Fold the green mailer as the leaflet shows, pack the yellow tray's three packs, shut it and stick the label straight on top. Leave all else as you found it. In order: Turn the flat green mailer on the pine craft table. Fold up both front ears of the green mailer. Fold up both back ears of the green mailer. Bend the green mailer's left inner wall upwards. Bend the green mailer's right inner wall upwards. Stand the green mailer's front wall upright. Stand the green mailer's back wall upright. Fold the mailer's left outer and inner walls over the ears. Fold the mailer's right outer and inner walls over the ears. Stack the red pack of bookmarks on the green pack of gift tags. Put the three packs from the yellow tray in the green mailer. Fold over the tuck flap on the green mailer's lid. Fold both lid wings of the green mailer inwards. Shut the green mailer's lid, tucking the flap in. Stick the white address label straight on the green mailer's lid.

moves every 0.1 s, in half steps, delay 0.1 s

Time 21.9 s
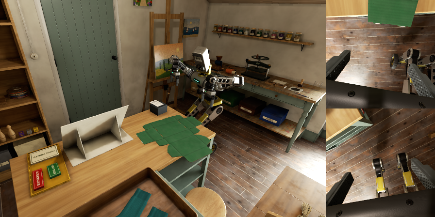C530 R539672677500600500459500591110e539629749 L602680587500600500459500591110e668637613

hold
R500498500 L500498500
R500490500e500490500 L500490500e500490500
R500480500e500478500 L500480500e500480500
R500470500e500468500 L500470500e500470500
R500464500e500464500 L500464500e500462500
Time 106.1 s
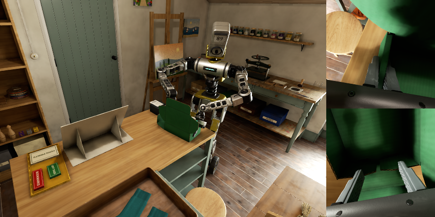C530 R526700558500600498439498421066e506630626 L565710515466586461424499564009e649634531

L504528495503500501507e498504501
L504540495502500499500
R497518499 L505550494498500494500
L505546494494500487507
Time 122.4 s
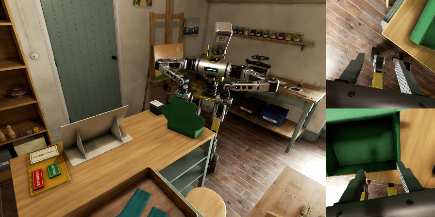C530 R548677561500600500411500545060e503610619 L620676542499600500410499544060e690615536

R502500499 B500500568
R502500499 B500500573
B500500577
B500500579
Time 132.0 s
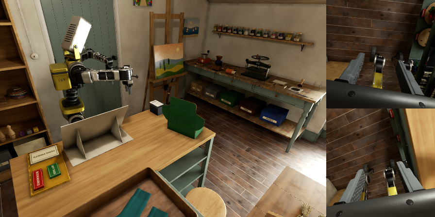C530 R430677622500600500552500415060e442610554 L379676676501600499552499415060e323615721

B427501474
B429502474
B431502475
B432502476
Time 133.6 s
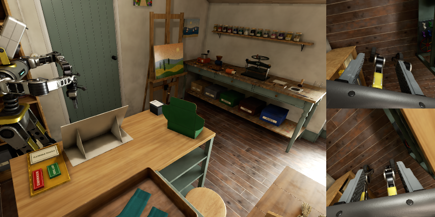C530 R344676555500600500530500405060e336610485 L308676620501600499530499405060e262615676

B479500493
B484500494
B488500495
B493500497
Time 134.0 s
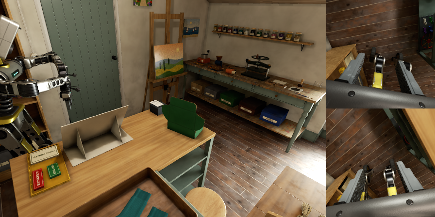C530 R336676550500600500528500404060e324610479 L301676616501600499528499404060e256615673

hold
B501500495
B504500486
B506500477
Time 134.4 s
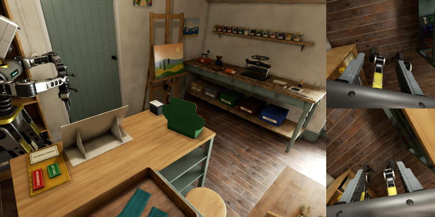C530 R336676548500600500526500403060e323610477 L302676614501600499526499403060e258615672

B508500469
B510500461
R499500498 B513500453
L501500497 B515499445
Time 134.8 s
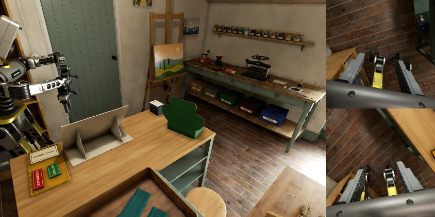C530 R339676536500600500515500401060e318610468 L313676606500600499515499401060e276615668

B516499439
R501500497 B517499434
R501500497500502500500 L500500500 B518499429
B520499425
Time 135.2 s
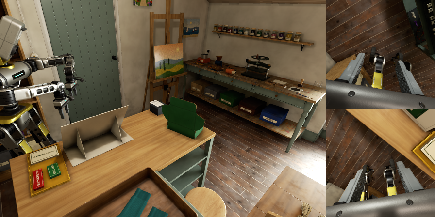C530 R341676518500600500498500400060e311610456 L328676591500600499498499400060e298615661

B521498422
B521498420
B521498418
B521499418
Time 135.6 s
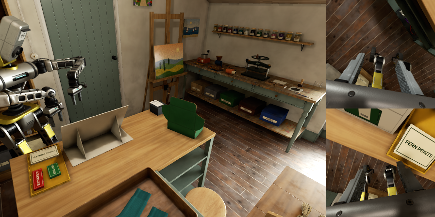C530 R340677492500600500473500404060e296610440 L344676567500600499474499403060e331615642

B521499418
B521498420
B521498423
B520499426
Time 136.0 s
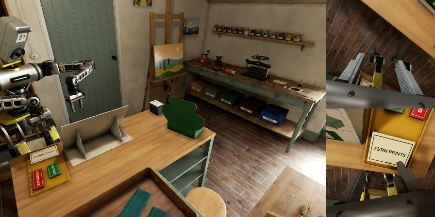C530 R330677464500600500448500415060e271610425 L355676535499600499449499414060e365615607

B518499430
B517499436
B515499442
R501500502 B514499448
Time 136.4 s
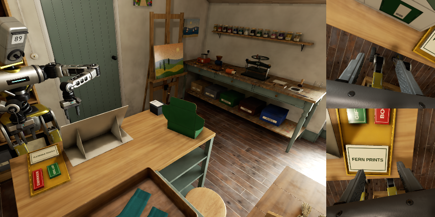C530 R320677448500600500434500425060e257610420 L357676513499600499434499425060e378615585

B512499455
B510500463
B507500471
L501500502 B505500480
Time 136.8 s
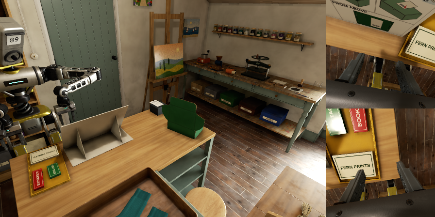C530 R311677438500600500425500434060e244610418 L356676498499600499425499434060e387615565

R501500502500498500500 B503500489
L501500502
hold
hold
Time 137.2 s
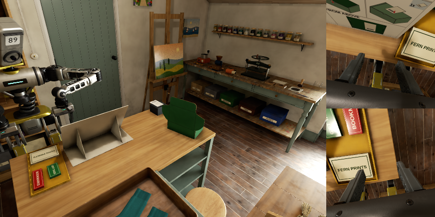C530 R309677436500600500423500436060e240610418 L356676494499600499423499436060e389615559

hold
L500500500
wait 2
R537516487496504498500
R573534472494508495500
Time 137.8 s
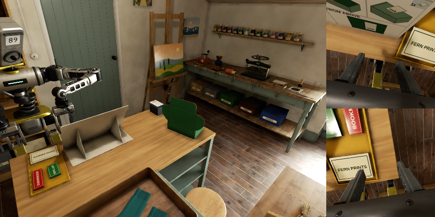C530 R310677436500600500423500436060e243611418 L356676495499600499423499436060e389615559

R588542466494508495500
R588540466494508495500
R584542464492508496500
R581548459492506496500e570530532
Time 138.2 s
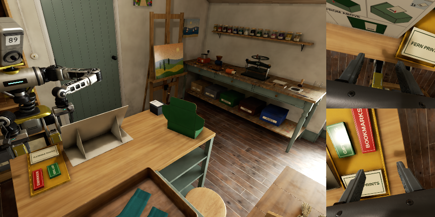C530 R329685428504600495419500441060e259617423 L356676495499600499423499436060e389615559

R568560454494504495500e559534533
R553562454e551540533
R529540468498502497500
hold
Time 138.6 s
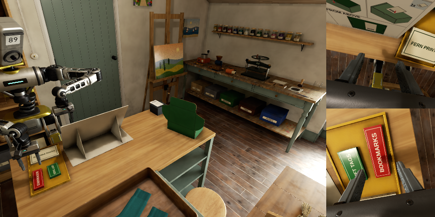C530 R341698419505600492418500443060e269624429 L356676495499600499423499436060e389615559

R502500496
hold
hold
R504526502500502500500
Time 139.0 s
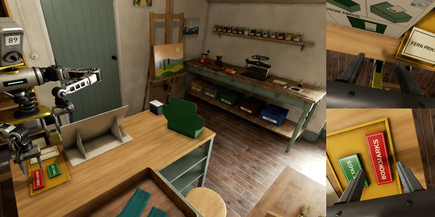C530 R342698419506599491418500443060e269624429 L356676495499600499423499436060e389615559

R504552502
R504562502500502500500
R503554501500502500500
R503544501500502500500
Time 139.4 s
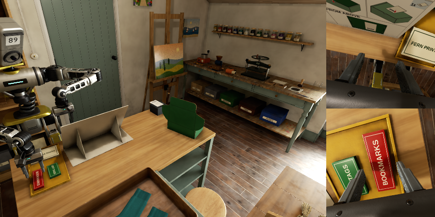C530 R343707419506599491417500444060e271630432 L356676495499600499423499436060e389615559

R501532502
R500518500
hold
hold
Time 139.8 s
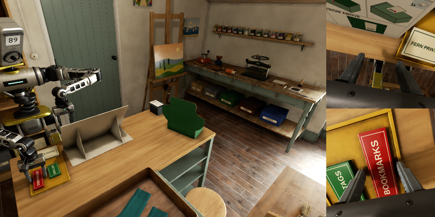C530 R343714419506599491416500445060e273634434 L356676495499600499423499436060e389615559

hold
hold
R500500500500500500497
hold
R500500500500500500497
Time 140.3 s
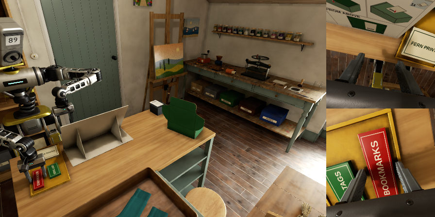C530 R343714419506599491416500445057e273634434 L356676495499600499423499436060e389615559

hold
R500500500500500500497
hold
R500500500500500500497
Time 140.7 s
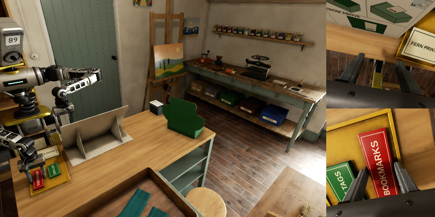C530 R343714419506599491416500445051e273634434 L356676495499600499423499436060e389615559

hold
R500500500500500500497
hold
R500500500500500500497
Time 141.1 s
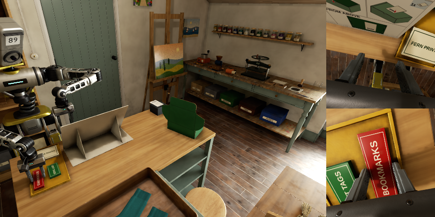C530 R343714419506599491416500445044e273634434 L356676495499600499423499436060e389615559

hold
R500500500500500500497
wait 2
R501474502500500500497
R506452505e498466489
R518454519500498500500
R528474537500496500500
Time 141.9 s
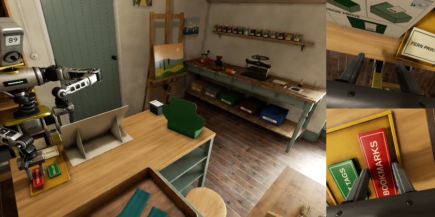C530 R344709419506599491416500445044e273631433 L356676494499600499423499436060e389615559

R536490546500494500500
R540498548500494500500
R538502549500494500500
R536504546500496500500
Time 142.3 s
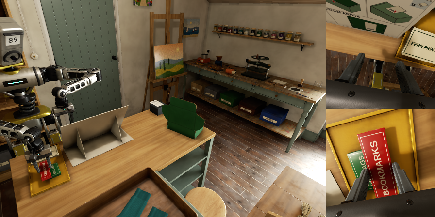C530 R352706430506599492419500442044e280630439 L356676495499600499423499436060e389615559

R522502529500498500500
hold
R502500499
hold
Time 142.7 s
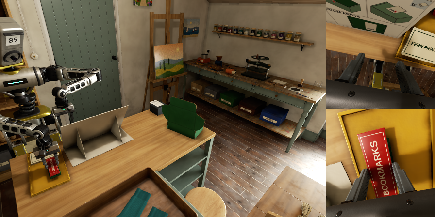C530 R356706435506599492420500440044e283631443 L356676495499600499423499436060e389615559

hold
hold
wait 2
L500498500
hold
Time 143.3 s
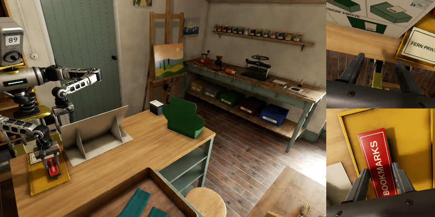C530 R356706435506599492420500440044e283631443 L356676495499600499423499436060e389615559

hold
hold
R500512500
R500524500
